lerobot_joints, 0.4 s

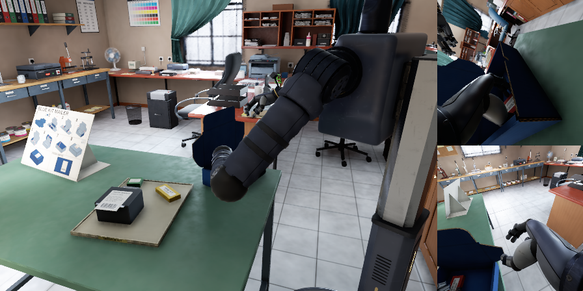R joints 20 23 -10 109 38 -69 48, 582 -152 1060, 15 66 -74, 98 -22 1, 36, tips 15 22 124, 23 72 125, 6 72 125, -9 40 66, -21 39 60. L joints 21 38 -53 97 57 -33 -55, 492 95 847, 44 -6 -90, -13 98 -13, 46, tips 15 -13 125, 24 -77 126, 6 -73 124, -10 -43 56, -22 -42 51. Torso joints 821. Base. Camera -257 871 1425, 67 -64 -37, -70 -72 -1
{"right_j1.pos": 19.8, "right_j2.pos": 22.6, "right_j3.pos": -10.1, "right_j4.pos": 109.3, "right_j5.pos": 38.0, "right_j6.pos": -69.5, "right_j7.pos": 47.5, "right_grip.pos": 37, "right_thumb_x.pos": 15.2, "right_thumb_y.pos": 21.6, "right_thumb_z.pos": 124.1, "right_index_x.pos": 23.3, "right_index_y.pos": 71.9, "right_index_z.pos": 125.2, "right_middle_x.pos": 6.0, "right_middle_y.pos": 72.5, "right_middle_z.pos": 125.2, "right_ring_x.pos": -9.5, "right_ring_y.pos": 40.4, "right_ring_z.pos": 65.5, "right_little_x.pos": -21.4, "right_little_y.pos": 39.1, "right_little_z.pos": 59.6, "left_j1.pos": 21.4, "left_j2.pos": 38.0, "left_j3.pos": -52.6, "left_j4.pos": 96.7, "left_j5.pos": 56.7, "left_j6.pos": -32.7, "left_j7.pos": -54.8, "left_grip.pos": 48, "left_thumb_x.pos": 15.4, "left_thumb_y.pos": -13.4, "left_thumb_z.pos": 124.8, "left_index_x.pos": 24.1, "left_index_y.pos": -77.1, "left_index_z.pos": 125.5, "left_middle_x.pos": 6.1, "left_middle_y.pos": -72.6, "left_middle_z.pos": 124.2, "left_ring_x.pos": -9.9, "left_ring_y.pos": -42.9, "left_ring_z.pos": 55.6, "left_little_x.pos": -22.0, "left_little_y.pos": -42.2, "left_little_z.pos": 50.7, "t1.pos": 820.9, "forward.pos": 0.0, "left.pos": 0.0, "turn_left.pos": 0.0}

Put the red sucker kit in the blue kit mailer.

{"right_j1.pos": 19.9, "right_j2.pos": 22.5, "right_j3.pos": -10.1, "right_j4.pos": 109.2, "right_j5.pos": 38.0, "right_j6.pos": -69.5, "right_j7.pos": 47.5, "right_grip.pos": 37, "right_thumb_x.pos": 15.5, "right_thumb_y.pos": 21.5, "right_thumb_z.pos": 124.0, "right_index_x.pos": 23.3, "right_index_y.pos": 72.0, "right_index_z.pos": 125.2, "right_middle_x.pos": 6.0, "right_middle_y.pos": 71.9, "right_middle_z.pos": 125.1, "right_ring_x.pos": -9.5, "right_ring_y.pos": 40.4, "right_ring_z.pos": 65.6, "right_little_x.pos": -21.1, "right_little_y.pos": 39.1, "right_little_z.pos": 59.0, "left_j1.pos": 21.5, "left_j2.pos": 37.8, "left_j3.pos": -52.7, "left_j4.pos": 96.2, "left_j5.pos": 56.6, "left_j6.pos": -33.1, "left_j7.pos": -54.8, "left_grip.pos": 55, "left_thumb_x.pos": 15.5, "left_thumb_y.pos": -11.2, "left_thumb_z.pos": 124.9, "left_index_x.pos": 24.1, "left_index_y.pos": -80.2, "left_index_z.pos": 125.6, "left_middle_x.pos": 6.9, "left_middle_y.pos": -78.8, "left_middle_z.pos": 125.3, "left_ring_x.pos": -10.0, "left_ring_y.pos": -43.1, "left_ring_z.pos": 55.3, "left_little_x.pos": -21.6, "left_little_y.pos": -42.2, "left_little_z.pos": 50.8, "t1.pos": 820.6, "forward.pos": 0.0, "left.pos": 0.0, "turn_left.pos": 0.0}
